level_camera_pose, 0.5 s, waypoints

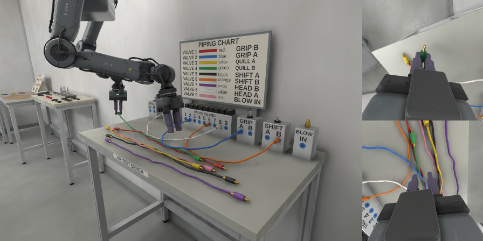R -31 246 785, 16 97 -18, -77 1 -64, 27. L -363 265 1189, -11 99 4, 97 9 23, 14. Base. Camera 344, -1 26 96, 100 3 0
R492561446516597482423501436027 L409566547489599504597509523014 B500500500

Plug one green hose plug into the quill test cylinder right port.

L397566565503598518596502471000
